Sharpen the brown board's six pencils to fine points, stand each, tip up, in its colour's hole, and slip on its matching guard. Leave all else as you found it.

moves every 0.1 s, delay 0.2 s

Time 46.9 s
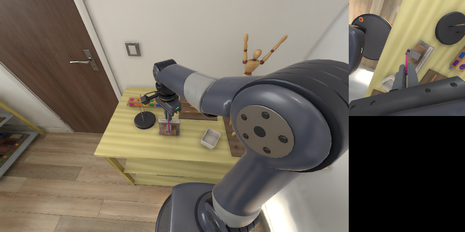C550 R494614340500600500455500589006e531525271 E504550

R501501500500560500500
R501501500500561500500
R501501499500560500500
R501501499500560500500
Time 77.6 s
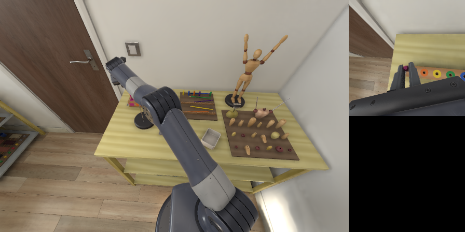C550 R429622415485581556596499527012e490568316 E504550

R501508499
R501508499
R502508499
R502507499
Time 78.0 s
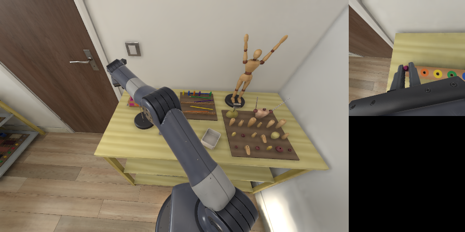C550 R429624415485581556596499527012e490568316 E504550

R501505499
hold
hold
R501502499
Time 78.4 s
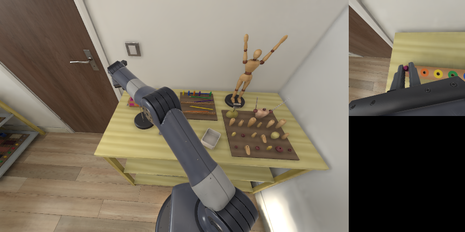C550 R429625415485581556596499527012e490568316 E504550

R501500499499500500510
R501499499
hold
hold
hold
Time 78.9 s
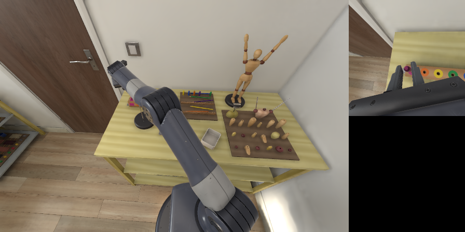C550 R429625415485582556596499527022e490568316 E504550

hold
R501498499
R501495498
R503490496
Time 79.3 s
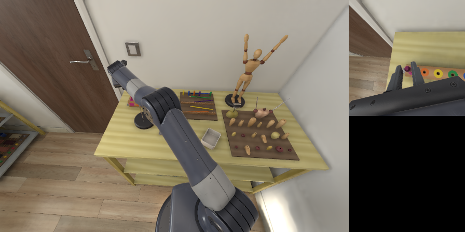C550 R429625415485582556596499527022e490568316 E504550

R507481493
R514475491500501501492
R532481491498505505500
R549493492494510510500
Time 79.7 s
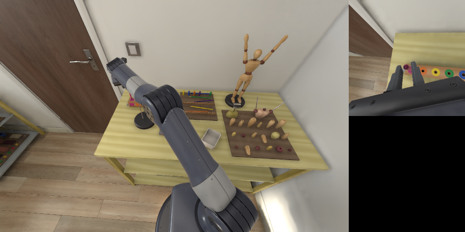C550 R433617412485582556597501525015e493562313 E504550

R558501494490517516500
R558507494487522520500
R557510495485525522500
R558510495484527523500
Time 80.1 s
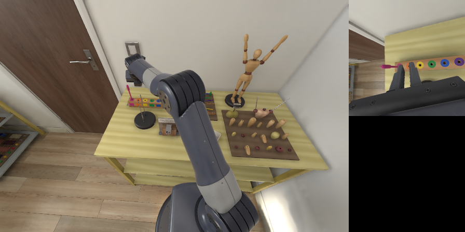C550 R455619410479584549597524501014e508548310 E504550

R560511495482529522500
R558512495481528521500
R558514496480528520500
R558514496480528519500
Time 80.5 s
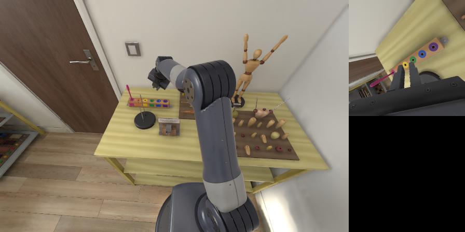C550 R480624407468587538575548454014e522543309 E504550

R558515495478528518500
R556515496478527516500
R557517496477528515500
R557517496476527515500
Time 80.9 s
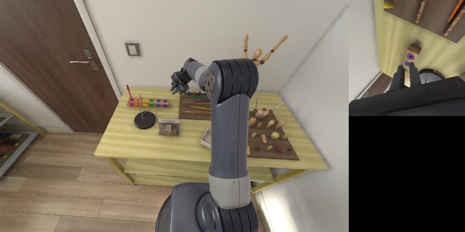C550 R504631405457587526533542415014e535544313 E504550

R556518496477526514500
R555520496478524511500
R551523496482518508500
R545526497488512505500
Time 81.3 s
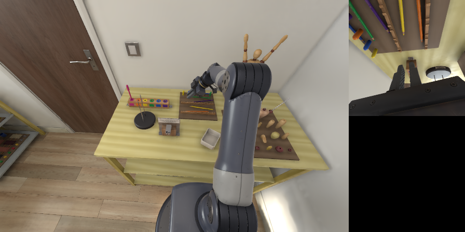C550 R528639403448584515489512401014e548551320 E504550

R531528498494506503500
R514527499498502501500
R503519499
R500511499
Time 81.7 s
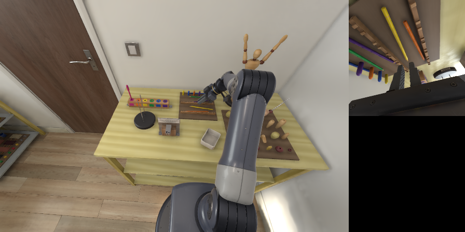C550 R542651403444582512478499403014e556559325 E504550

hold
hold
R500499499
hold
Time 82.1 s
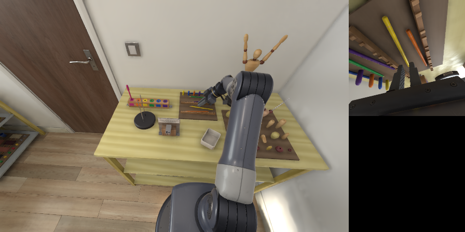C550 R542654403445582512478499403014e557561326 E504550

hold
hold
hold
R499500499
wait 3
R500500499
R499502499501500500500
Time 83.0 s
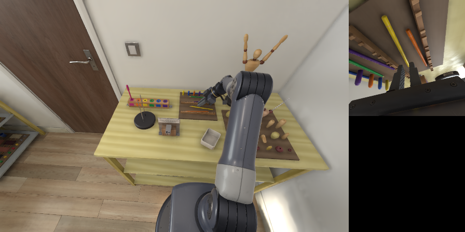C550 R542654403445582512478499403014e557561326 E504550

R499504499
R500505499
R500505499
R500505499
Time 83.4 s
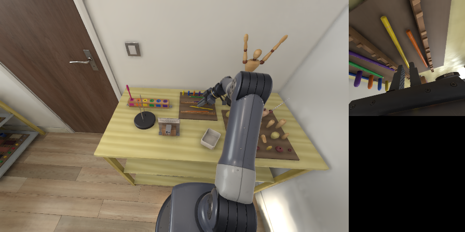C550 R541656403445582512478500403014e557561327 E504550

R500504499
R500504499
R500505499
R500505499
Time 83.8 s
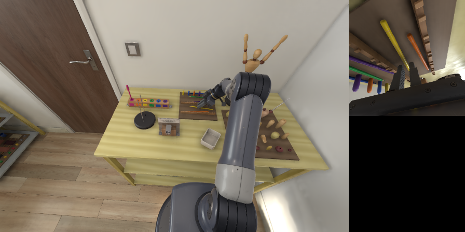C550 R541658403445582512478500403014e557562328 E504550

R501504499
hold
hold
hold
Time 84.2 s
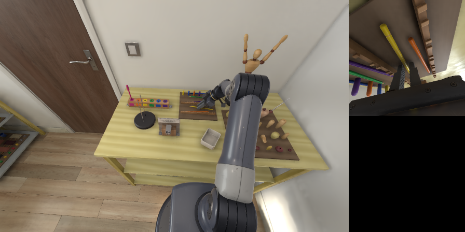C550 R542660403445582512478500403014e557563328 E504550

R500499499500500500486
hold
hold
hold
hold
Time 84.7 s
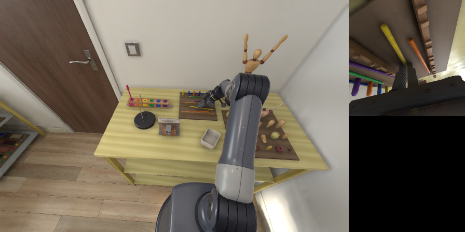C550 R542660403445582512478500403006e557563328 E504550

hold
R500495500
R500490500
R500481499
R499473498501498500500
R497462495504493500500
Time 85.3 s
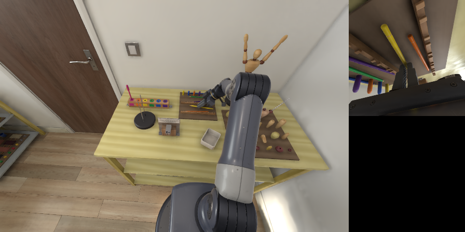C550 R541656403445582512478500403006e557561327 E504550

R493456490508485500500
R487456482515473500500
R483462476521462500500
R481468473525457501500
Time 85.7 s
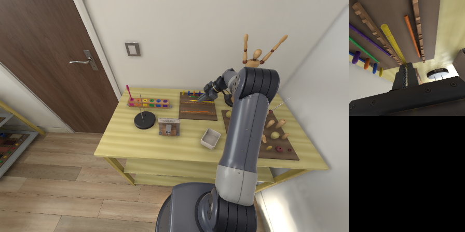C550 R538639399442581510501513401006e554552320 E504550

R481472472527456503500
R480475471527457504500
R479476470528456504500
R478478470529457505500
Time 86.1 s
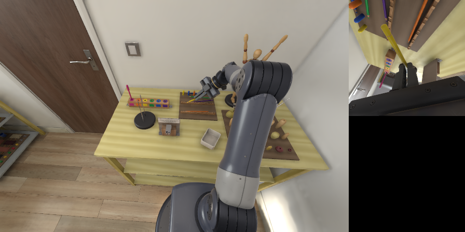C550 R528625385436577501561552441006e551544312 E504550

R478480469531458507500
R478482468531459508500
R477483468531460509500
R477484467532461510500
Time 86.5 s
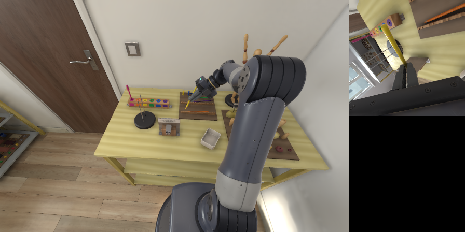C550 R520617374431572494572569505006e547538303 E504550

R477486467533462511500
R477488466534462512500
R476490466534462513500
R476493466534464513500
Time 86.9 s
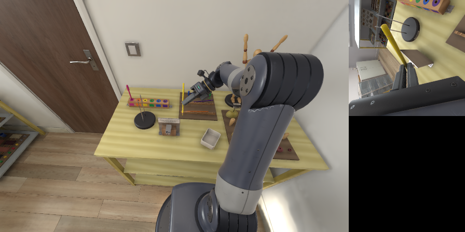C550 R509612360426565486538558572006e544533295 E504550

R476498466534466514500
R477510467530471513500
R479521470525477512500
R487528480516485508500
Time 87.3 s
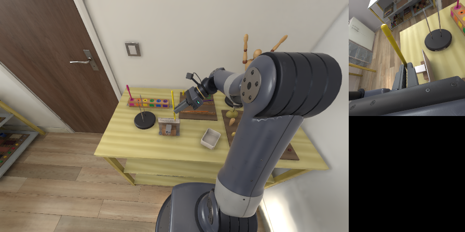C550 R498612345422559478486517598006e541530289 E504550

R496530491507493503500
R500522497
R500512499501500500500
hold
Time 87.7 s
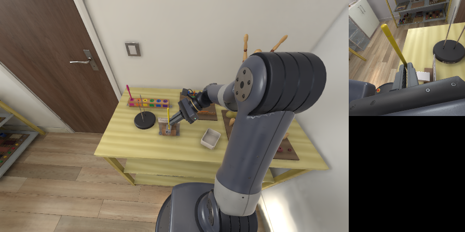C550 R494624340421557476471501596006e540532293 E504550

R501501500
hold
hold
hold
hold
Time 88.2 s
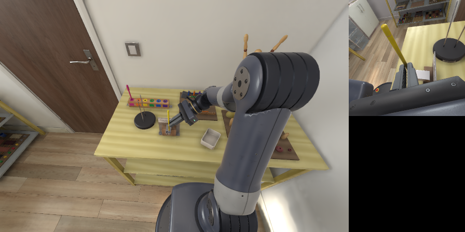C550 R494625340421557476472500596006e540532294 E504550

R500500499
R500503499500501500500
R500505499
R500505500
R501505500
R501505499
R501505499
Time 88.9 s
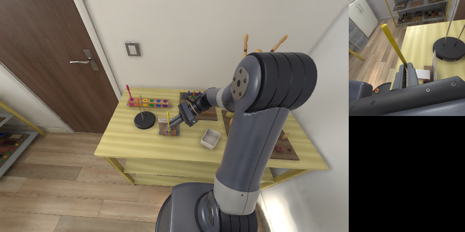C550 R494627340421557477472500596006e540533296 E504550

R500505500
R500505500
R500505499
R501504499
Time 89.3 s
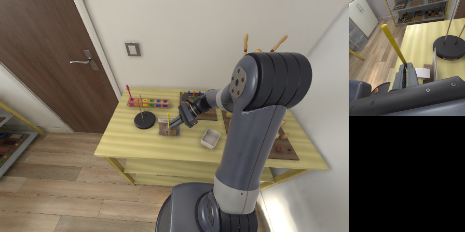C550 R494629340421557477472500596006e540534297 E504550

hold
hold
R500500499500500499500
hold
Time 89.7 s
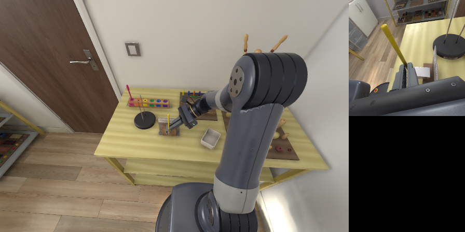C550 R494631340421557477472500596006e540534298 E504550

hold
R501499499500500500510
R501499499500500500508
hold
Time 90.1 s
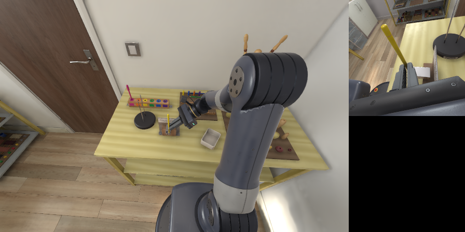C550 R494631340421557477472500596009e540534298 E504550

hold
R501498500501497499508
R501496500502491495500
R500493500504482490500
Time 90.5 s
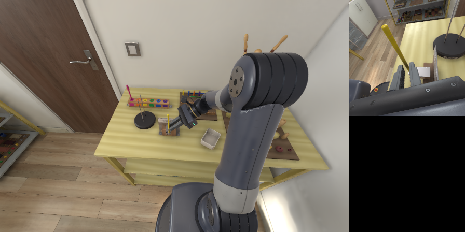C550 R494631340422558477472500596015e539534298 E504550

R499488500508471485500
R499485500514463481500
R499483500518458481500
R500482500522456483500
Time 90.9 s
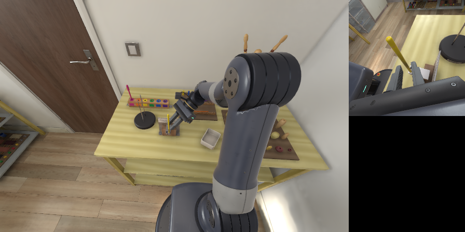C550 R494626341451577459435500576022e533533296 E504550

R500481500526454486500
R500481498527454491493
R500482498528454496500
R500485498524461500500
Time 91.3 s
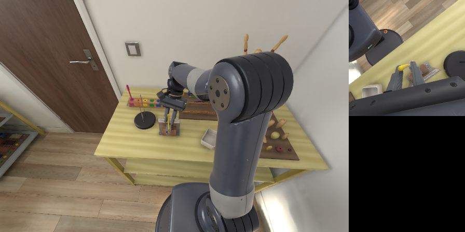C550 R494619341491595469404500526022e527529285 E504550

R501490498516474501500
R501494499510484501500
hold
R501499500501499501500
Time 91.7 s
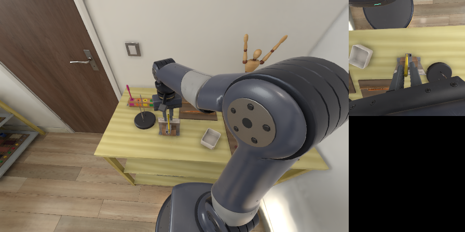C550 R494614340502600498403501476015e531525271 E504550

hold
hold
hold
hold
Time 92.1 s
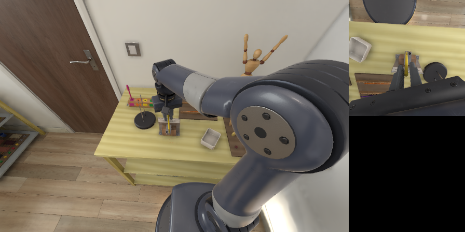C550 R494613340501600500404501473015e531525271 E504550

R502500500
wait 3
R501500499500500500485
hold
hold
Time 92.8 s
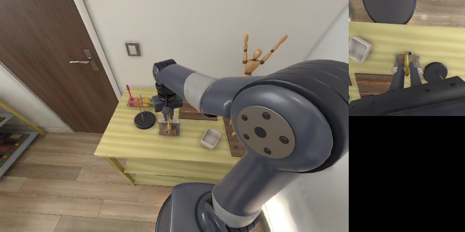C550 R494613340501600500404501473009e531525271 E504550

hold
R500500500500514500500
R500500500500537500500
R501501500500554500500
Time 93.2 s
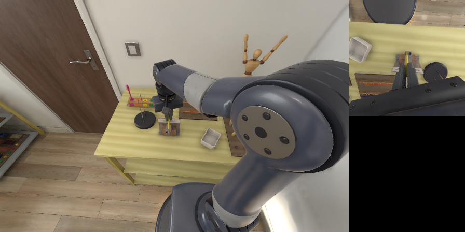C550 R494613340501600500403501475006e531525271 E504550

R501501500500559501500
R501501500500560501500
R501501500500560500500
R500501500500560500500
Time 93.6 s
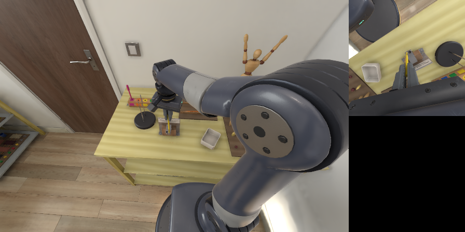C550 R494614341501600500420501561006e531525271 E504550

R500501500500560500500
R501501500500560501500
R501501500501560501500
R501501500501559500500
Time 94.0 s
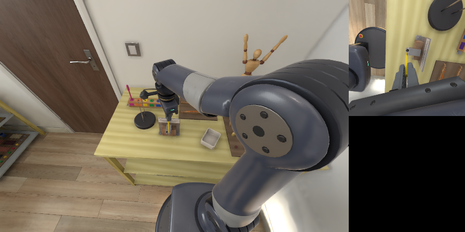C550 R494614341501600500498500600006e531525271 E504550

R500501500500560500500
R501501500500559501500
R501501500500561501500
R501501500500560500500
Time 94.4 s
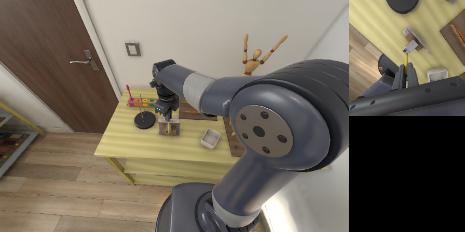C550 R494614341501600500577500564006e531525271 E504550

R500501500500559500500
R501501499501560500500
R501501499501560500500
R501501500500559500500
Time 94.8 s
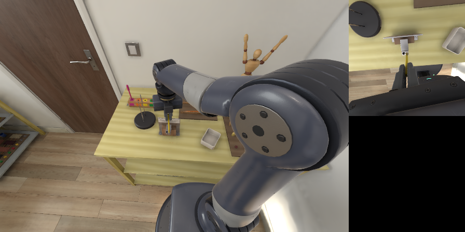C550 R494614341501600500599499490006e531525271 E504550

R501501500500559500500
R501501500500560500500
R501501500500559500500
R501501500500561501500
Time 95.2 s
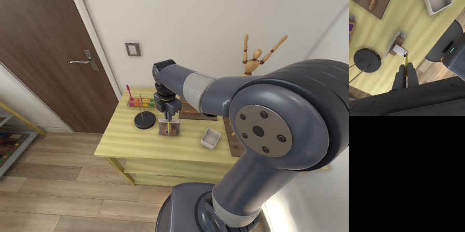C550 R494614340501600500555499416006e531525271 E504550

R501501499501560500500
R501501499500560500500
R501501500500559500500
R501501500500546500500
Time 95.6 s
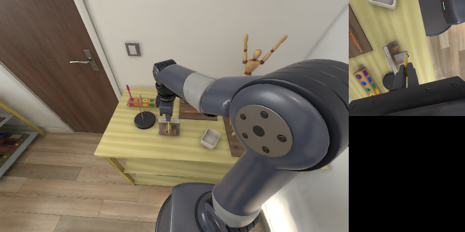C550 R494614340501600500468500405006e531525271 E504550

R500501500500523500500
R501501500500506500500
hold
hold
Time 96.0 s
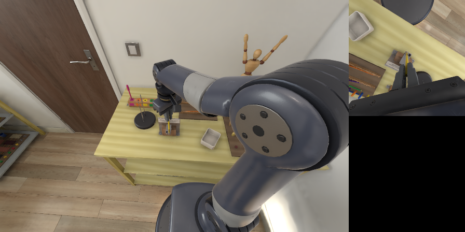C550 R494614341501600499424500435006e531525271 E504550

R501501499501499500510
R501501499501499500508
hold
hold
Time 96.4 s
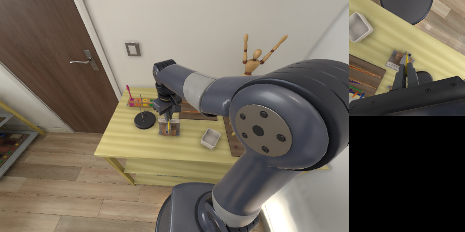C550 R494614340501600500424501435016e531525271 E504550

R500499500500492500500
R500499500500470500500
R501499499500450500500
R501499499500442500500
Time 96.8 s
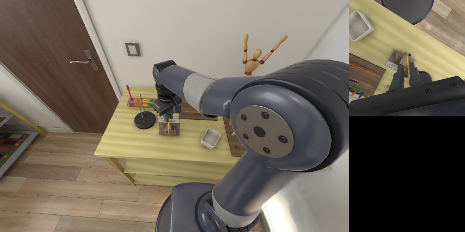C550 R494614340501600500432501427014e531525271 E504550

R501499499500441500500
R501499500500440500500
R501499500500441500500
R500499500500440500500
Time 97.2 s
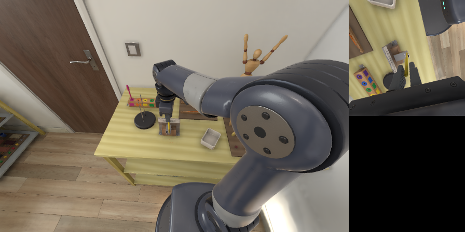C550 R494614340501600500511500401014e531525271 E504550

R500500500500441500500
R501500499500441500500
R501500499500440500500
R501499500500440499500
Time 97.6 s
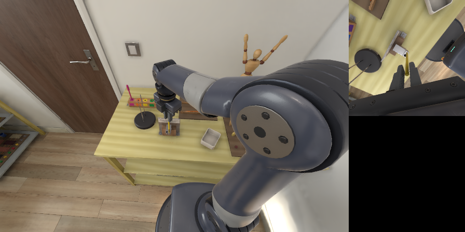C550 R494614340501600500585500447014e531525271 E504550

R501499500500440499500
R501499500500440500500
R501499500500439500500
R501500499500439500500
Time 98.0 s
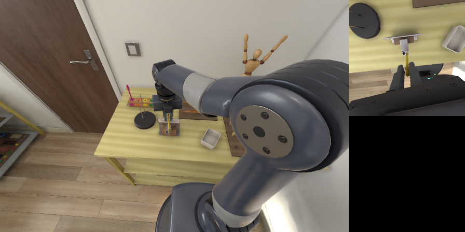C550 R494614340501600500590499543014e531525271 E504550

R501500499500440500500
R501499500500440500500
R501499500500440500500
R500500500500440500500
